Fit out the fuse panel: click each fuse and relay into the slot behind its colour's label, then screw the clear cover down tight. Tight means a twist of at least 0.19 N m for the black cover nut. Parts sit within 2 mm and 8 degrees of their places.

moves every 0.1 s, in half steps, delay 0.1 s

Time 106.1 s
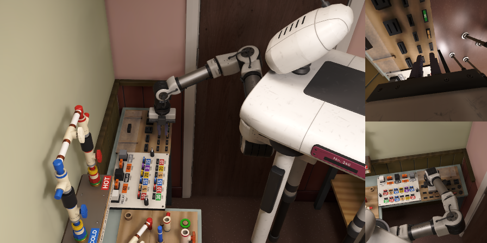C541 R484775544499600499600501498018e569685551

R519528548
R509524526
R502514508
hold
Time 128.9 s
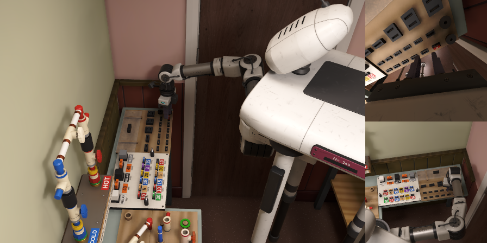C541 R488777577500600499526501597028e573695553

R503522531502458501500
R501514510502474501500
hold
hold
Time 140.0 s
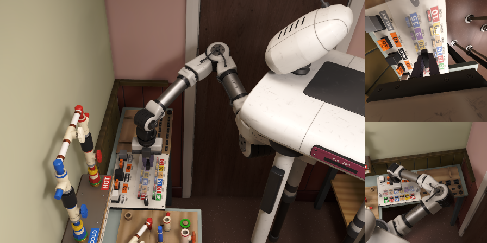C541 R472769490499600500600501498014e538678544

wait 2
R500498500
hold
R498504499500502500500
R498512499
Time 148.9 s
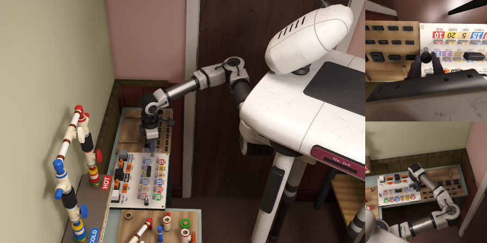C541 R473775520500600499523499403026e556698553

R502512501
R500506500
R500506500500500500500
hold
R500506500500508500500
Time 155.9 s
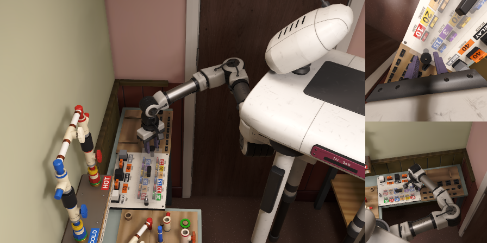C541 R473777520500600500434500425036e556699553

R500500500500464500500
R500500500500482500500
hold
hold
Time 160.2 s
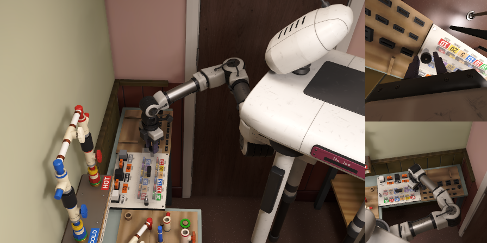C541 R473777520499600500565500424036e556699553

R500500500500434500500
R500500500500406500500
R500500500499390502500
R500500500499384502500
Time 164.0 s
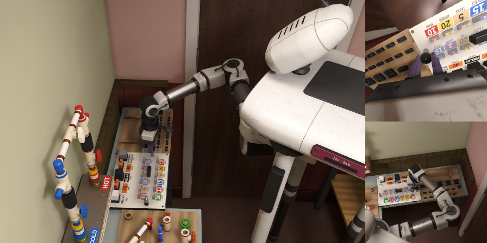C541 R473777520499600500472500404025e556700553

R500500500500614500500
R500500500500618500500
R500500500500618500500
R500500500500618500500
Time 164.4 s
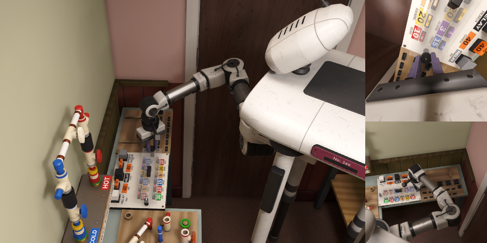C541 R473777520499600500413500451025e556700553

R500500500500616500500e500504500
R500500500500616500500
R500500500498618499500
R500500500498618499500
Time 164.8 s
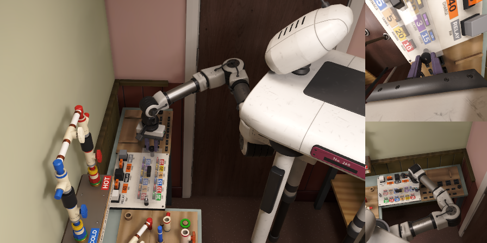C541 R473777520500600500405500531025e556700553

R500500500498618499500
R500500500498618499500
R500500500498618499500e502506501
R500500500498618499500
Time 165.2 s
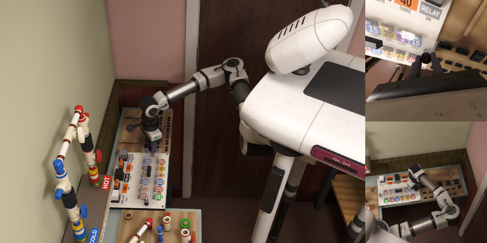C541 R473777520500600500460500592025e556699553

R500500500498618499500
R500500500498616499500
R500500500498616499500
R500498500498618499500
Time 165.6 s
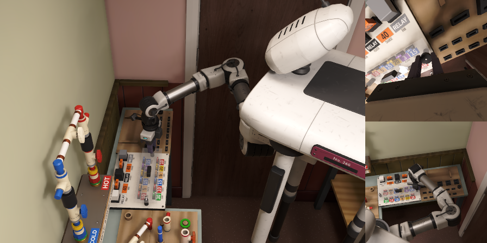C541 R473777520500600500541500591025e556699553

R500498500500618500500e500506500
R500498500500618500500
R500498500500618500500
R500498500500616500500
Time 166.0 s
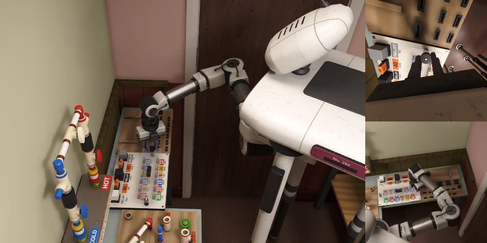C541 R473777520500600500595500531025e556700553

R500498500500616500500
R500498500500614500500
R500498500500598500500
R500498500500576500500
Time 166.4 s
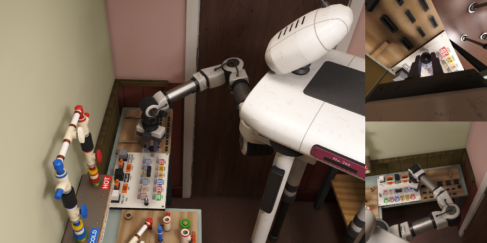C541 R473777520500600500587500451025e556699553

R500498500500544500500
hold
hold
R500498500500500500500
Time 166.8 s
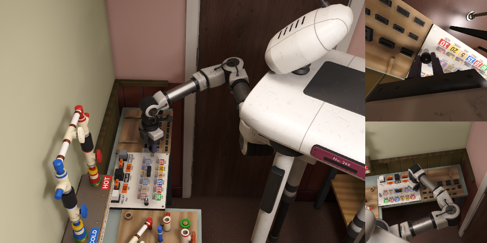C541 R473777520500600500565500424025e556699553

R500498500500500500511
hold
hold
hold
R500500500500496500500
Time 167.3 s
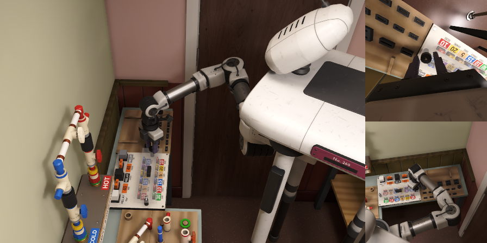C541 R473777520499600500565500424036e556698553

R500500500500476500500
R500500500500450500500
R500500500500420500500
R500502500500396500500
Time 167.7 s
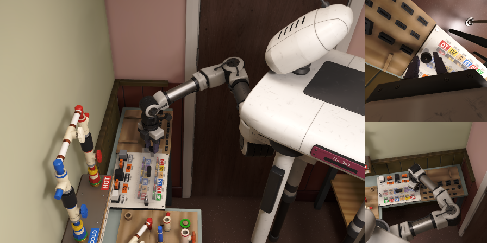C541 R473777520499600500577500436036e556698553

R500500500499386502500
R500500500499384502500e506508501
R500500500500382500500
R500500500500382500500
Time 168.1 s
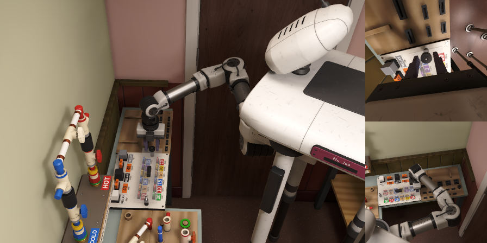C541 R473777520499600499600501507036e556699553

R500498500500382500500
R500500500500384500500
R500502500500384500500
R500500500500382500500
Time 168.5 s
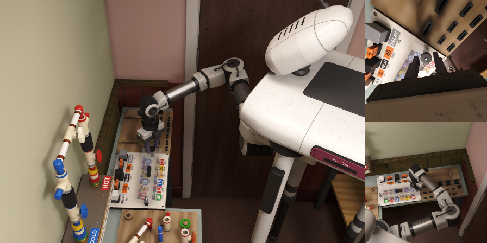C541 R473777520500600499561501579036e556699553

R500500500499382502500
R500500500499382502500
R500500500499384502500
R500500500502384501500
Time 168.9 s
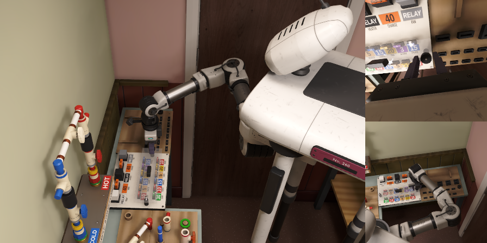C541 R473777520500600499483501598036e556700553

R500500500502382501500
R500500500500382500500
R500500500500382500500
R500500500500384500500
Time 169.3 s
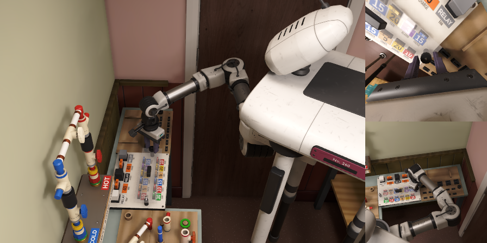C541 R473777520500600500415500553036e556699553

R500500500500384500500
R500500500500382500500
R500500500500382500500
R500500500500382500500
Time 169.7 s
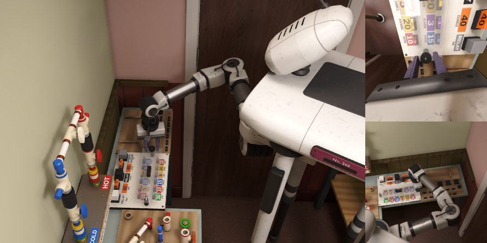C541 R473777520500600500404500473036e556699553

R499500502500384500500
R500500500500386500500
R500500500500404500500
R500500500500428500464
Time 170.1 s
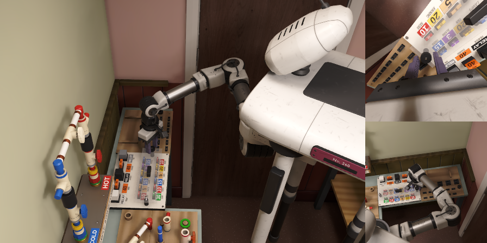C541 R473777520499600500454500411036e556699553

R500500500500456500500
R500500500500476500500
R500500500500490500500
hold
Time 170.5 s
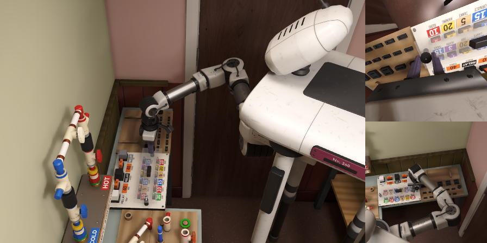C541 R473777520499600500490500401025e556699553

hold
hold
hold
R500500500500526500500e503508502
R500500500500556500500
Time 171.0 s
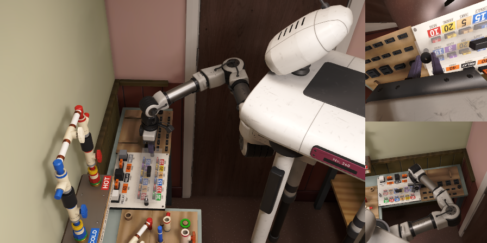C541 R473777520500600500490500400025e556699553

R500500500500588500500
R500500500500606500500
R500500500500614500500
R500500500500616500500
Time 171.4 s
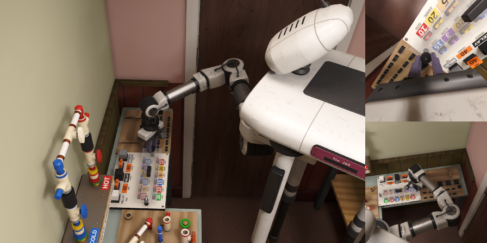C541 R473777520500600500432500426025e556700553

R500500500500618500500
R500500500500618500500
R500500500500618500500e502506501
R500500500500618500500
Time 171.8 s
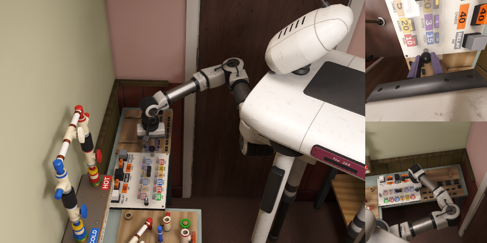C541 R473777520500600500400500501025e556699553

R500500500500618500500
R500500500500616500500
R500500500498616499500
R498500499498618499500
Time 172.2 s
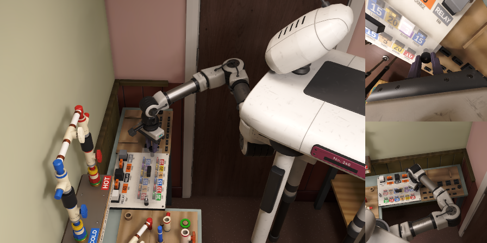C541 R473777520500600500433500574025e556700553

R498500499498618499500
R498498499498618499500
R500498500500618500500
R500498500500618500500e500506500
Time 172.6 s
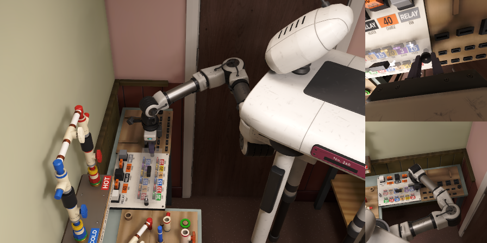C541 R473777520500600500511500599025e556699553

R500498500500616500500
R499498502500616500500
R499498502500618500500
R499498502500618500500
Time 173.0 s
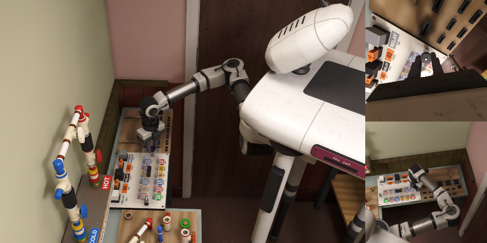C541 R473777520500600500581501559025e556700553

R499498502500618500500
R499498502500618500500
R499498502500618500500
R499498502498614499500
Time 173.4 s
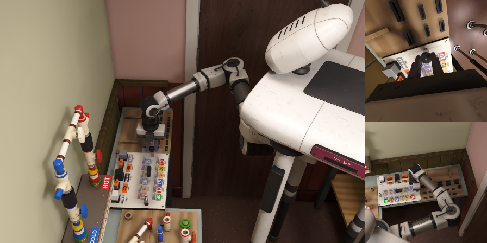C541 R473777520499600500598501480025e556699553

R500498500498598499500
R500498500498576499500
R500498500498544499500
hold
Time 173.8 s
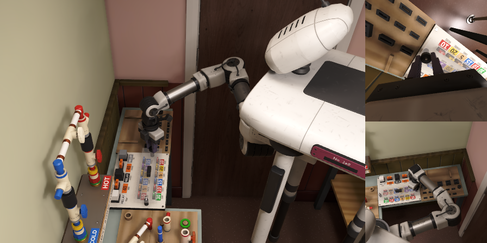C541 R473777520499600500567501426025e556698553

hold
hold
hold
R500498500498500499511
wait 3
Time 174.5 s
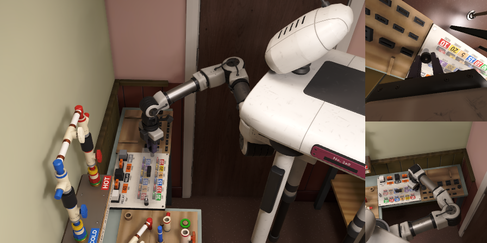C541 R473777520499600500564501424025e556698553

hold
hold
R500500500500494500500
R500500500500468500500e502508501
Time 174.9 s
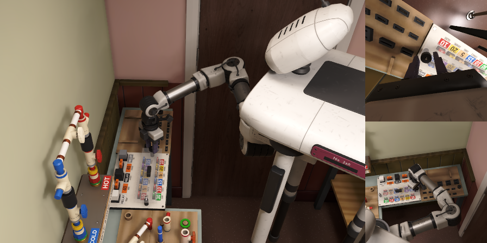C541 R473777520499600499565500424036e556698553

R500500500500436500500
R502502501500408500500
R500500500500392500500
R500500500500384500500
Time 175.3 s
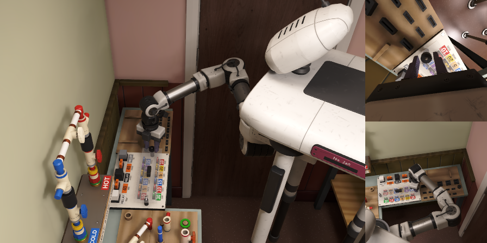C541 R473777520499600499593500464036e556699553

R500500500500382500500
R500500500500382500500
R500500500499382502500
R500500500499382502500
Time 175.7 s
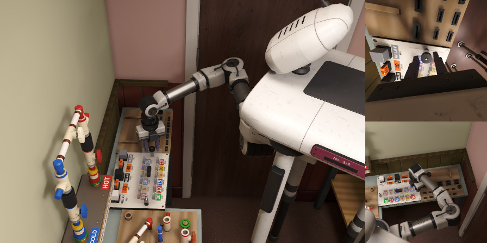C541 R473777520500600499589500545036e555699553

R502500501502384501500
R500500500502384501500e502508501
R500500500500382500500
R500500500500382500500
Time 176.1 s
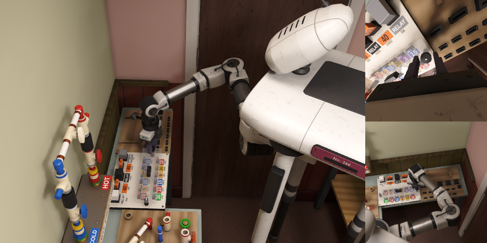C541 R473777520500600500527500596036e556699553

R500500500500386500500
R501500498500396500500
R500500500500414500464
R500500500499442502500
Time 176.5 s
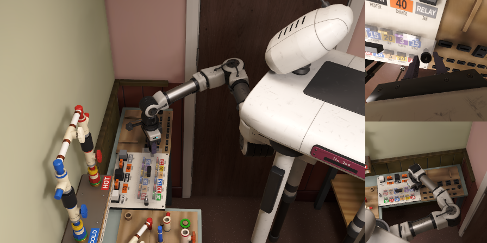C541 R473777520500600500452500588036e556700553

R500500500500470500500
R500500500500490500500
hold
hold
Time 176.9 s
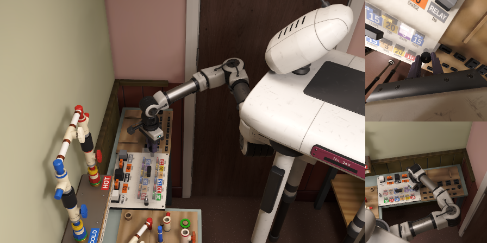C541 R473777520500600500436500577025e556700553

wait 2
R500500500500544500500
R500500500500590500500
R500500500500614500500
R500500500500616500500
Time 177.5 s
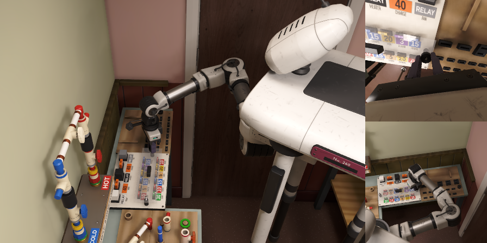C541 R473777520500600500471500596025e556699553

R500500500500618500500e500504500
R500500500500618500500
R500500500500618500500
R500500500500618500500
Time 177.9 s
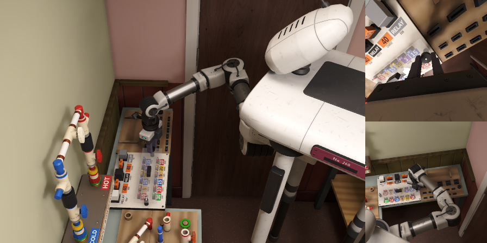C541 R473777520500600500551500586025e556700553

R500500500500616500500
R499500502500608500500
R499500502500570500500
R499500502500530500500
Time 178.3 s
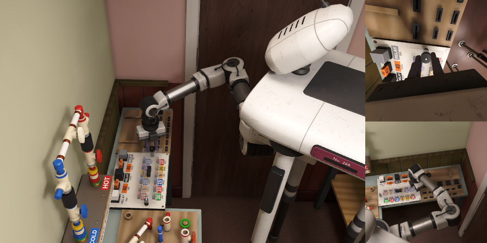C541 R473777520499600500597501526025e556699553

hold
hold
R500500500500548500500e502506501
R499500502500594500500
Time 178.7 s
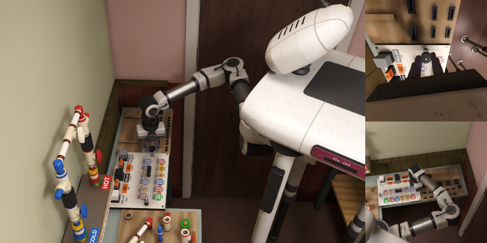C541 R473777520500600500598501519025e556699553

R499500502500618500500
R499500502500614500500
R500500500500578500500
hold
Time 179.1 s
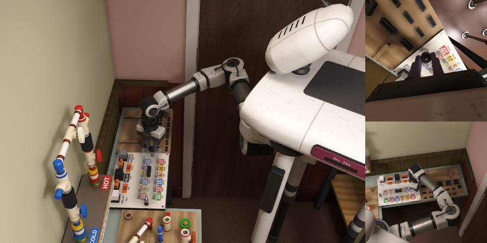C541 R473777520499600500586500449025e556699553

R500500500500514500500
hold
hold
R500500500500508500512
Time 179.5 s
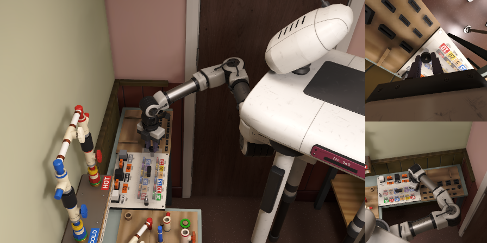C541 R473777520499600500583500444025e556699553

hold
hold
hold
hold
hold
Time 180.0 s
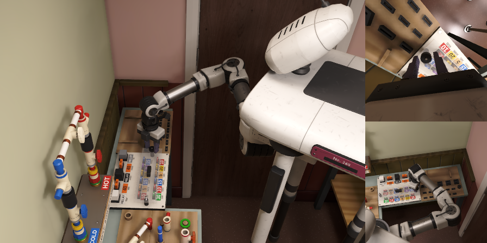C541 R473777520499600500581500442037e556699553

R500498500
R500488500
R501478503
R501476514500494500500
